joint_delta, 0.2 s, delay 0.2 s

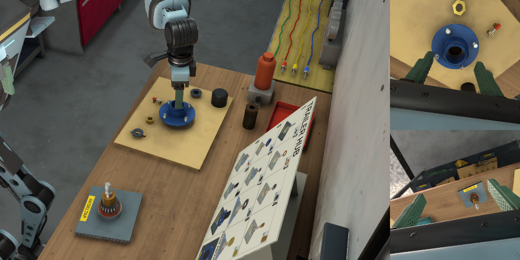R joints 150 43 -79 127 -47 100 -88, 285 -156 330, 0 0 -100, 0 100 0, 110. L joints 132 49 -112 98 100 -80 72, 524 286 109, 0 0 -100, -43 90 0, 72. Torso joints 423. Base. Camera 889 -693 992, -21 68 -70, 93 36 7

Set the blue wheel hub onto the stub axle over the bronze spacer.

R501500500499500501500500 L479499496498484517502500 B500500500
